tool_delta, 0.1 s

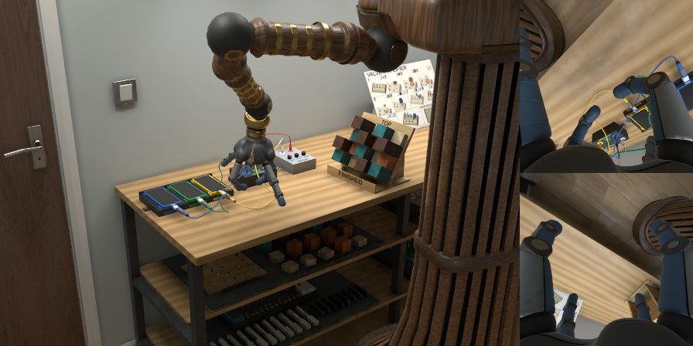R 884 654 2239, 0 100 0, -93 0 -38, 195, tips 0 -110 179, 109 0 179, 0 109 179, -109 0 179. L -34 819 1805, -9 99 10, -77 0 -64, 39, tips 0 30 163, 146 0 158, 0 -29 163, -146 0 157. Base. Camera 938, 0 39 92, 100 1 0

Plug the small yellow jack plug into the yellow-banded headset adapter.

R500500500500500500500t500500500i500500500m500500500r500500500 L502500498500500500501t500500500i500500500m500500500r500501500 B500500500
